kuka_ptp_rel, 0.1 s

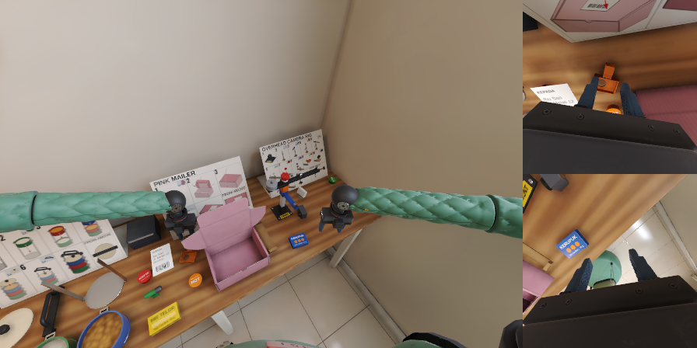R joints 58 66 -90 124 -118 73 69, 544 -323 142, 0 0 -100, -13 -99 0, 66. L joints 73 56 -111 113 73 -66 -118, 581 292 88, -14 0 -99, 2 -100 0, 40. Torso joints 861. Base. Camera 145 -6 864, 72 -5 -69, -7 -100 0

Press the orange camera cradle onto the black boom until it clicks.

L: PTP_REL {A1 -0.35, A2 -0.19, A3 -0.11, A4 -0.28, A5 -0.49, A6 0.23, A7 -0.12}
